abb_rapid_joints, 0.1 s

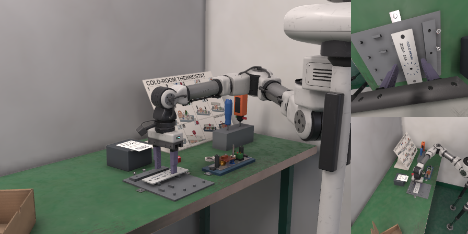R joints 33 99 -91 114 -82 86 -14, 650 183 842, -1 0 -100, 100 7 -1, 60. Torso joints 553. Base. Camera -295 1022 1284, 71 -67 -21, -68 -73 -1
MoveAbsJ [33.2,99.2,-91.0,113.9,-81.5,85.5,-13.6], vmax, fine, tool0;
g_MoveTo 59.8;
Set_torso [552.7];
Set_base [0.0,0.0,0.0];

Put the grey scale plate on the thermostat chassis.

MoveAbsJ [33.1,98.9,-91.4,113.9,-82.0,85.2,-13.5], vmax, fine, tool0;
